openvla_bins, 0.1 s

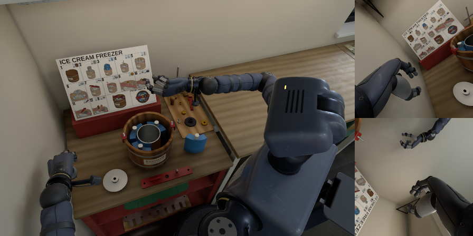R -99 -146 889, -85 -47 24, -51 59 -63, 28, tips 15 26 124, 24 68 125, 6 68 125, -10 40 66, -21 39 59. L -369 173 815, -17 33 93, 29 92 -27, 32, tips 14 -24 124, 24 -70 125, 6 -71 125, -10 -40 66, -21 -39 60. Base. Camera 1063, 6 -62 -78

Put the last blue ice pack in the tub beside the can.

141 140 149 90 149 123 74 128 128 128 128 128 128 128 128 128 128 128 128 128 128 128 128 128 128 128 128 128 85 128 128 128 128 128 128 128 128 128 128 128 128 128 128 128 128 128 128
